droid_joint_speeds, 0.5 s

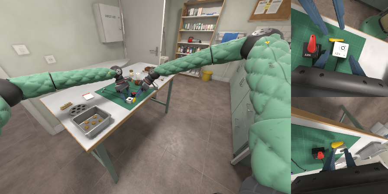R joints -61 137 48 105 145 -39 -49, 778 -127 62, 1 64 -77, -97 20 15, 30. L joints 94 24 -97 88 -67 77 -72, 800 -50 36, -23 -26 -94, -75 66 0, 62. Torso joints 543. Camera 150 -25 478, 79 -21 -57, -26 -97 0

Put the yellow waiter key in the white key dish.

[0.10, 0.12, -0.07, 0.01, -0.31, -0.03, -0.30, 0.73, 0.13, 0.09, 0.05, -0.11, 0.12, 0.19, -0.15, 0.44, -0.001]
